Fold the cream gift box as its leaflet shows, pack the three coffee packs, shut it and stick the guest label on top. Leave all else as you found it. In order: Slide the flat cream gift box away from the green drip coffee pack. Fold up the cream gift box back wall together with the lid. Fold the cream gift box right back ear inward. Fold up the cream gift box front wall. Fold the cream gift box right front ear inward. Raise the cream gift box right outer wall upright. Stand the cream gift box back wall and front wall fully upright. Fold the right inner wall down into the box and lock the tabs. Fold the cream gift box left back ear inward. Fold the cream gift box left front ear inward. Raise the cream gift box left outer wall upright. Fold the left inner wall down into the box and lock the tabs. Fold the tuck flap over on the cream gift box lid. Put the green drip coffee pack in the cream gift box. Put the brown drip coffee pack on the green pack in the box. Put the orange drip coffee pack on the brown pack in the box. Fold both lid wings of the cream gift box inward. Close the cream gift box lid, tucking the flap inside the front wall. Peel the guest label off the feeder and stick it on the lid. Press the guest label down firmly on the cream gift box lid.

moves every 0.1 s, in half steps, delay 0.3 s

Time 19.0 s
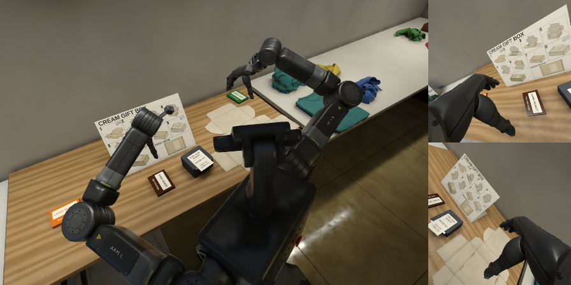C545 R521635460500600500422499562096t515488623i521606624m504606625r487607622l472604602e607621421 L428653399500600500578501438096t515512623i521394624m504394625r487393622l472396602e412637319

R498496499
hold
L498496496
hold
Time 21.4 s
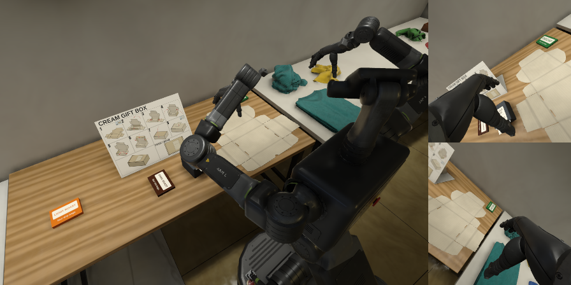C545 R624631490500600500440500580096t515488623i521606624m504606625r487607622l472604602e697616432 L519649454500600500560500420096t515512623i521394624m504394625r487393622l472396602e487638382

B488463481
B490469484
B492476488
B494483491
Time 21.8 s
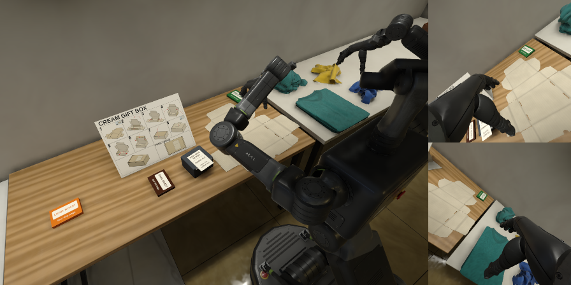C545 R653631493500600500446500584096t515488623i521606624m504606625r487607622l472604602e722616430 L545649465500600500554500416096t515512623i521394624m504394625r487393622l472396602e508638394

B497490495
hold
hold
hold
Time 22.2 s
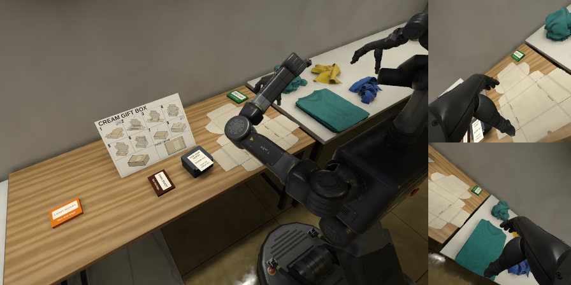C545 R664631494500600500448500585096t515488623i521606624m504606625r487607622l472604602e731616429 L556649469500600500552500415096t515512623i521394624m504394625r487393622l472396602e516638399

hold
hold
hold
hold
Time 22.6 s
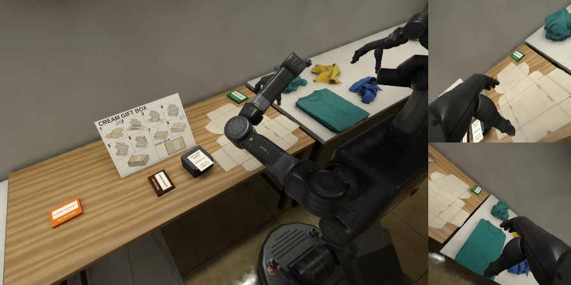C545 R664631494500600500448500585096t515488623i521606624m504606625r487607622l472604602e732616429 L555649468500600500552500415096t515512623i521394624m504394625r487393622l472396602e517638399

hold
hold
hold
L476526493e474494481
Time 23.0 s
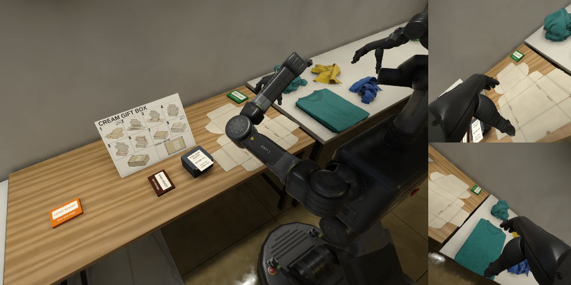C545 R665631494500600500448500585096t515488623i521606624m504606625r487607622l472604602e732616429 L556649469500600500552500415096t515512623i521394624m504394625r487393622l472396602e518638399

L451554489497498501500e449492460
L428576485e442510449
L425580483497496501500e452532450
L425586483496496500500
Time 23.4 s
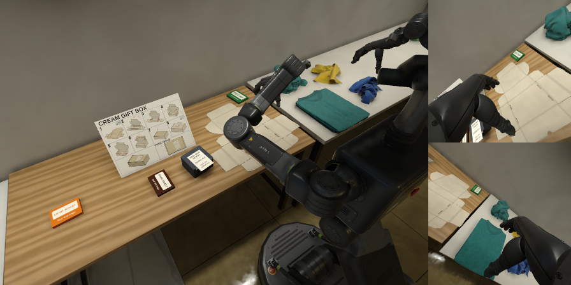C545 R665631494500600500448500585096t515488623i521606624m504606625r487607622l472604602e732616429 L552655468499600499552499415096t515512623i521394624m504394625r487393622l472396602e512637395

L424584484
L424586484497498501500
L424584484496498502500
L425584483496498502500
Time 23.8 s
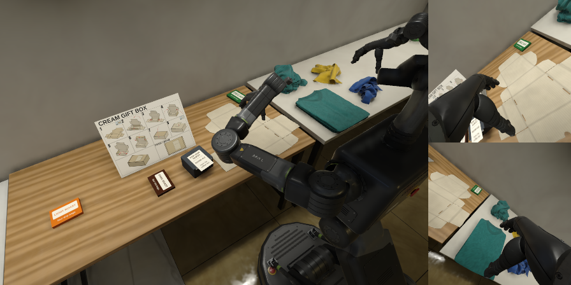C545 R664631494500600500448500585096t515488623i521606624m504606625r487607622l472604602e732616429 L538670465500600496554497416096t515512623i521394624m504394625r487393622l472396602e505642388

L423586482497496501500
L425584483497496501500
L428580485497496501500
L436572487497498501500
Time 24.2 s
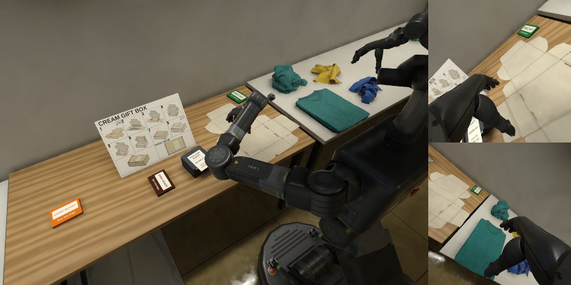C545 R664631494500600500448500585096t515488623i521606624m504606625r487607622l472604602e732616429 L523688462499600494555496417096t515512623i521394624m504394625r487393622l472396602e499651377

L442562488497498501500
L453550489
L464538491
L481522494
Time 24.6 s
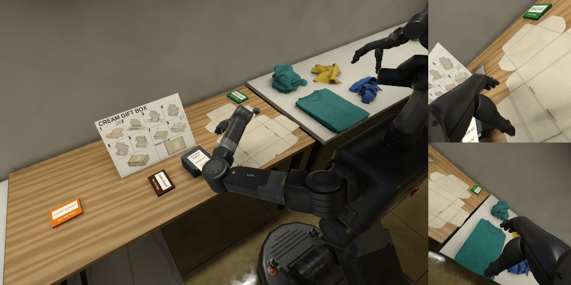C545 R664631494500600500448500585096t515488623i521606624m504606625r487607622l472604602e732616429 L507706459498600491557493418096t515512623i521394624m504394625r487393622l472396602e496659368

L493506496500500500500
hold
hold
hold
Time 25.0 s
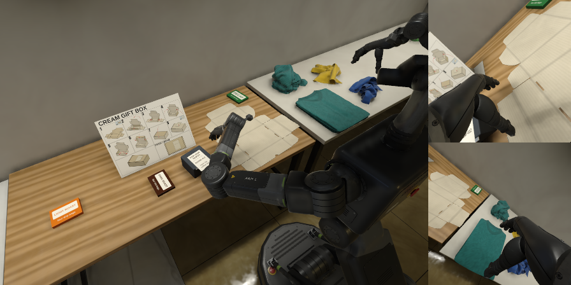C545 R664631494500600500448500585096t515488623i521606624m504606625r487607622l472604602e732616429 L503711458498600491557493418096t515512623i521394624m504394625r487393622l472396602e496661366

L498498499
hold
R500500500
R499504506
R500510516501502503500e498522512
R500520525502502505500e495538520
R499528534502504505500e490548529
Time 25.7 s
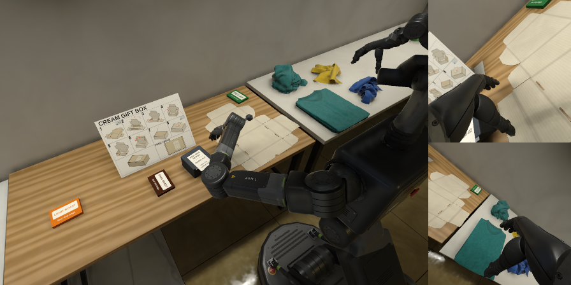C545 R664632495500600500448500585096t515488623i521606624m504606625r487607622l472604602e732616429 L502711458498600491558493419096t515512623i521394624m504394625r487393622l472396602e496661366

R497536542502504505500e488554533
R493548549501504507500e481562538
R486556554501504507500e475574541
R480568555499504506500e466580543
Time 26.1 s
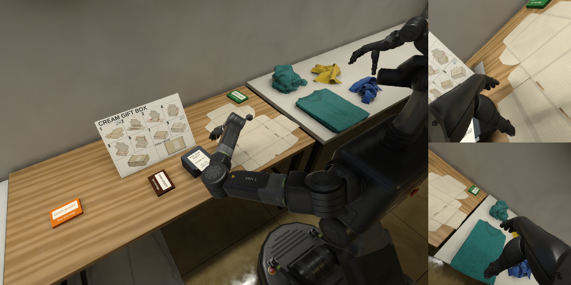C545 R664638502496600500450498587096t515488623i521606624m504606625r487607622l472604602e730626435 L503711458498600491558493419096t515512623i521394624m504394625r487393622l472396602e496661366

R470576557500504504500e456584546
R460586555498504503500e448588544
R445590552496502502500e436590544
R434594548497502501500e426588541
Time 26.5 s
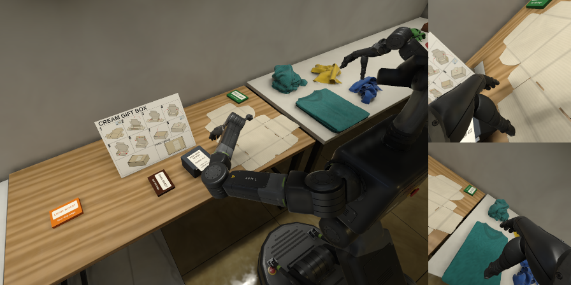C545 R661651514491600499453496588096t515488623i521606624m504606625r487607622l472604602e724642443 L502711458498600491558493419096t515512623i521394624m504394625r487393622l472396602e496661366

R423596539497500498500e418586536
R412594530497498498500e412580530
R400592519498498496500e403576525
R393586511498496495500e400568519
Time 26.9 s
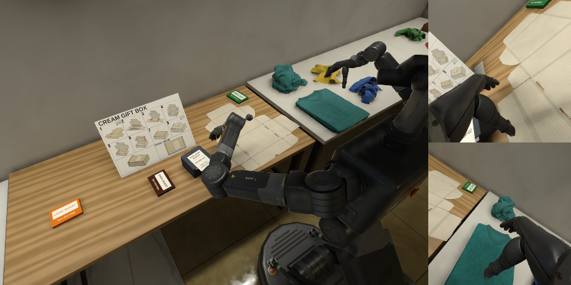C545 R648671524490599496454499589096t515488623i521606624m504606625r487607622l472604602e709660452 L502711458498600490558493419096t515512623i521394624m504394625r487393622l472396602e496661366

R390576500499494493500e400558514
R388568491499492493500e401550508
R389558485499492493500e403542505
R396546480499492493500e409534499
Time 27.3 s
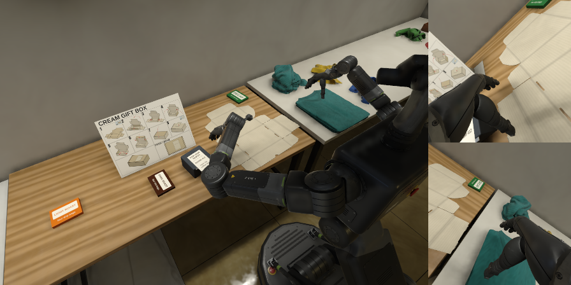C545 R626690527494600493451503587096t515488623i521606624m504606625r487607622l472604602e688674457 L502711458498600490558493419096t515512623i521394624m504394625r487393622l472396602e496661366

R404538475502492492500e415526496
R413528476504492493500e426520493
R426522476503492495500e435516493
R441514478502494497500e448510494
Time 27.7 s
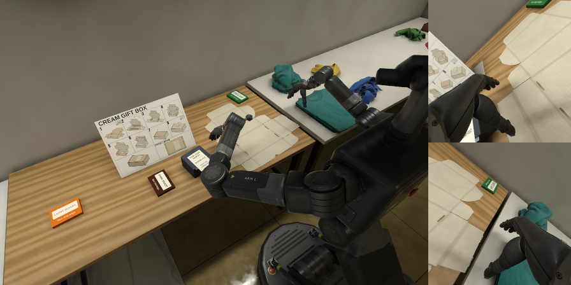C545 R605701524500600493446506584096t515488623i521606624m504606625r487607622l472604602e670682457 L502711458498600491558493419096t515512623i521394624m504394625r487393622l472396602e496661366

R457508483502496497500e462506494
R474504490e474502497
R488502493500498500500
hold
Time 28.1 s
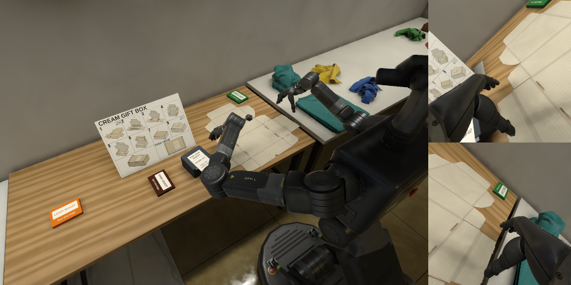C545 R592704520504600494443507582096t515488623i521606624m504606625r487607622l472604602e659684455 L502711458499600491558493419096t515512623i521394624m504394625r487393622l472396602e496661366

hold
hold
hold
hold
R503496499
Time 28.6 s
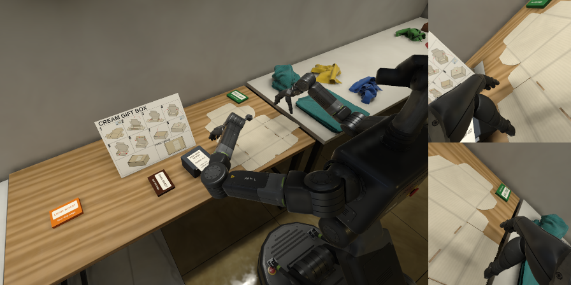C545 R590705519504600494442507581096t515488623i521606624m504606625r487607622l472604602e657684455 L502711458499600491558493419096t515512623i521394624m504394625r487393622l472396602e496661365

R504494498
hold
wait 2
R500524500 L504524498
R499550502501500498500 L507550495499498502500
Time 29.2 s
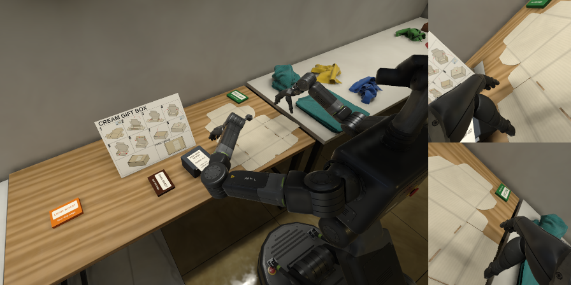C545 R591704519504600494442507581096t515488623i521606624m504606625r487607622l472604602e658684455 L502711458499600491558493419096t515512623i521394624m504394625r487393622l472396602e496661366

R499568502 L508564493
R500568500 L506556497
R502562497 L503548495
R503554495 L503538495
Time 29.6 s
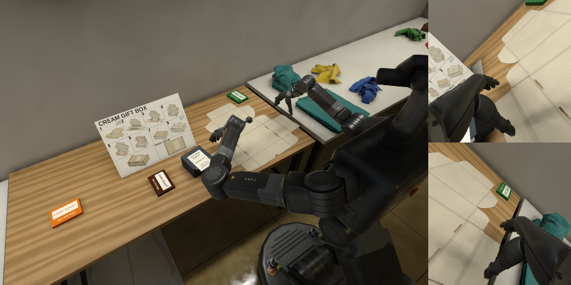C545 R590709519504600494442507581096t515488623i521606624m504606625r487607622l472604602e658686454 L503716458498599490558493419096t515512623i521394624m504394625r487393622l472396602e497663365

R503544495 L502520497
R504536493 L503506495
R510518483 L511502481
R517506466500502500500 L518502464498502499500e486496476
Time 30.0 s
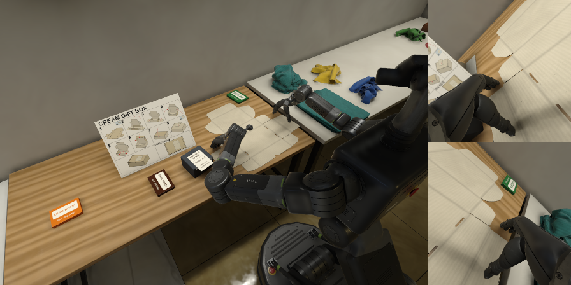C545 R591724519505600494442507581096t515488623i521606624m504606625r487607622l472604602e659690450 L504727457498599490558493419096t515512623i521394624m504394625r487393622l472396602e499668365

R529502445498504499500 L524502445498504499500
R535502430498506499500m500497501 L531502430498506499500m500504501
R541502420498506499500m500496501 L534500423498508499500
R542502414498506499500 L534500420497508498500m500504501
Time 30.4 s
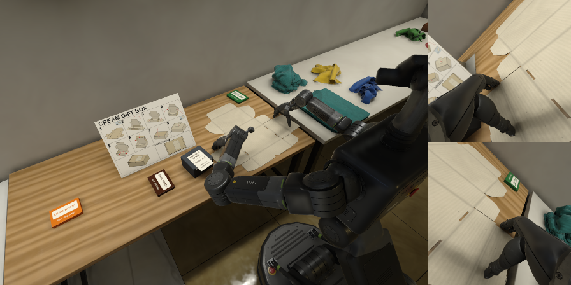C545 R593727515504600495443506582096t515488623i521606624m504609625r487607622l472604602e663694446 L506727453497600491558494418096t515512623i521394624m504391624r487393622l472396602e497668360

R543500416497506498500m500495501 L530500427497506498500m500504501
R537500422497506498500 L526502439497506498500
R533500434 L521502450
R528502442497504498500 L517502461498504499500
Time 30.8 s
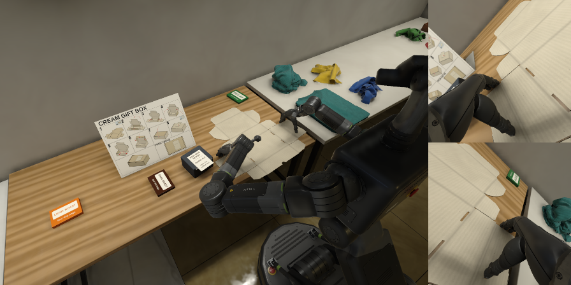C545 R600727499503600496446505584096t515488623i521606624m504608625r487607622l472604602e675700436 L512727438497600491553494416096t515512623i521394624m504393625r487393622l472396602e494669349

R525502452497504498500m501497501 L511502476m501504501
R519502462m501496501
R513502477
L502502497
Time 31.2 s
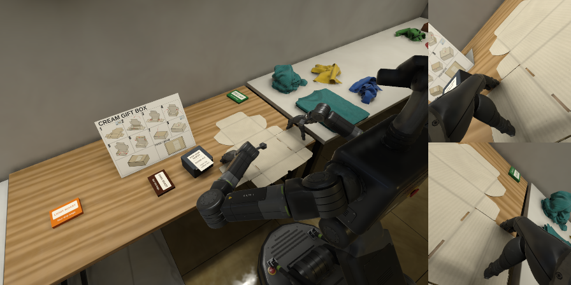C545 R606727488503600495448506585096t515488623i521606624m504607625r487607622l472604602e681702431 L516727430496600491551494414096t515512623i521394624m504393625r487393622l472396602e493668343

hold
hold
Lm500504501
hold
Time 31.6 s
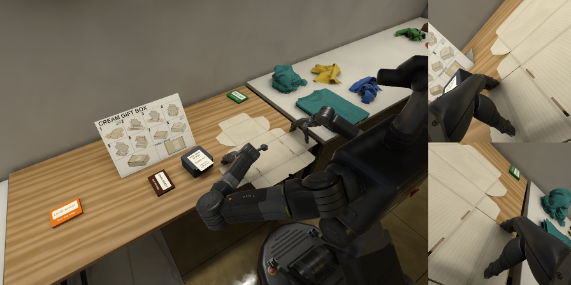C545 R608727483503600495449506586096t515488623i521606624m504607625r487607622l472604602e684703428 L516727429496600491551494414096t515512623i521394624m504393625r487393622l472396602e492668343

L501502498e515530490
Le528554484
R502502497498502499500m499496501 Le537566480
Le541564484
Le547566485
Le553566488
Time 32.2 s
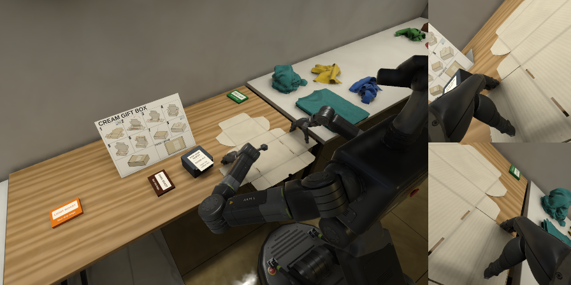C545 R608727483503600495449506586096t515488623i521606624m505607625r487607622l472604602e684703427 L516727429497600491551494414096t515512623i521394624m504394625r487393622l472396602e497677340

Rm500496501 Le558566491
Le562564496
Lm500502500e569564500
L501502498e576560504
